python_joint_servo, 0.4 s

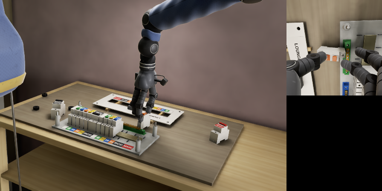R joints 93 58 -116 118 -67 -13 -22, 622 -364 97, 5 -1 -100, -98 18 -5, 46, tips 0 -28 175, 15 55 178, -15 26 176. Torso joints 869. Base. Camera -533 -772 598, 89 32 -33, 37 -93 8
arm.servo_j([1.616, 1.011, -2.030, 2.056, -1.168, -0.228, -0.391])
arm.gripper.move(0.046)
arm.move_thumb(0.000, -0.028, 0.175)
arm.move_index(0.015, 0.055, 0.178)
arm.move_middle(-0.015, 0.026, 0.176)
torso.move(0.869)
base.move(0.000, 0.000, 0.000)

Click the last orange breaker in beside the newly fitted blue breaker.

arm.servo_j([1.613, 1.003, -2.025, 2.033, -1.174, -0.204, -0.397])
arm.gripper.move(0.026)
arm.move_thumb(0.000, -0.015, 0.172)
arm.move_index(0.015, 0.056, 0.178)
